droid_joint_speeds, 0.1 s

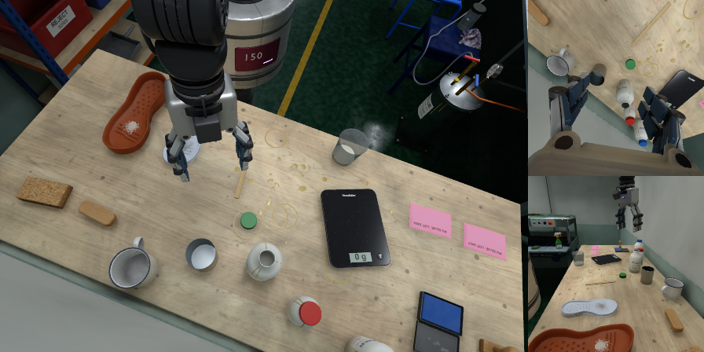R joints 29 34 86 4 51 -22, 535 -266 1220, 17 -3 -99, 16 99 0, 90. Torso joints 245. Camera 746 -308 1650, -32 24 -92, 41 91 9

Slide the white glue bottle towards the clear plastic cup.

[-0.28, 0.42, -0.39, 0.00, -0.32, 0.44, 0.34, 0.000]
